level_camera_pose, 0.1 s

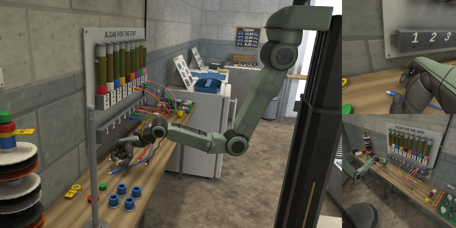R -210 606 1087, -39 86 -33, -66 -1 75, 18, tips 22 30 129, 23 82 130, 8 52 89, -13 48 80. Camera 1400, 2 31 95, 100 -5 0
R447652522461586467434499575018t500500500i500500500m500500500r500500500

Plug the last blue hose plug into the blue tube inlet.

R447653522461586466433500575018t500499500
